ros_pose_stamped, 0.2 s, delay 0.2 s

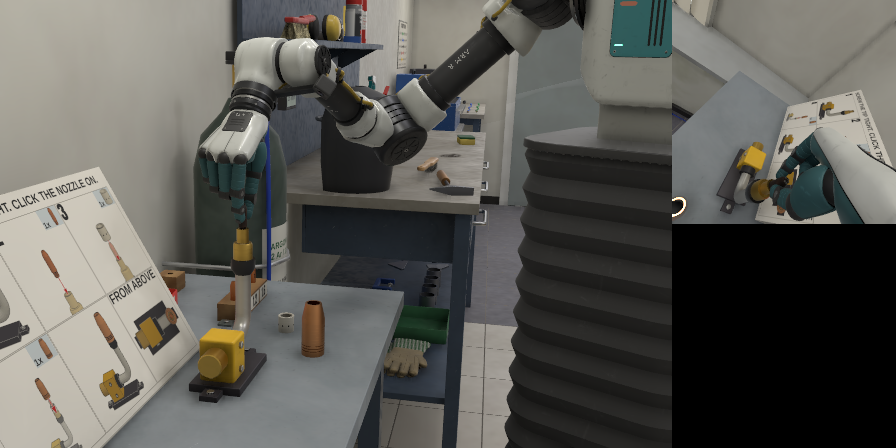R 488 -378 1037, 0 -1 -100, 93 36 -1, 0, tips 16 36 124, 16 57 126, 7 44 65, -9 41 58, -21 40 52. Base. Camera 1182 363 1256, -75 -62 -23, -64 77 2
pose: {position: {x: 0.4875, y: -0.3783, z: 1.0371}, orientation: {x: 0.565, y: 0.825, z: -0.005, w: 0.001}}
gripper: {position: 0.0000}
thumb: {thumb_x: 0.0159, thumb_y: 0.0358, thumb_z: 0.1243}
index: {index_x: 0.0163, index_y: 0.0574, index_z: 0.1256}
middle: {middle_x: 0.0066, middle_y: 0.0436, middle_z: 0.0650}
ring: {ring_x: -0.0094, ring_y: 0.0408, ring_z: 0.0577}
little: {little_x: -0.0212, little_y: 0.0404, little_z: 0.0522}
base: {forward: 0.0000, left: 0.0000, turn_left: 0.000}

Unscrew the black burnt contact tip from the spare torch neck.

pose: {position: {x: 0.4884, y: -0.3784, z: 1.0375}, orientation: {x: 0.224, y: 0.975, z: 0.000, w: -0.002}}
thumb: {thumb_x: 0.0163, thumb_y: 0.0473, thumb_z: 0.1206}
index: {index_x: 0.0178, index_y: 0.0470, index_z: 0.1220}
middle: {middle_x: 0.0066, middle_y: 0.0446, middle_z: 0.0630}
ring: {ring_x: -0.0104, ring_y: 0.0418, ring_z: 0.0567}
little: {little_x: -0.0209, little_y: 0.0405, little_z: 0.0518}
base: {forward: 0.0000, left: -0.0001, turn_left: 0.000}
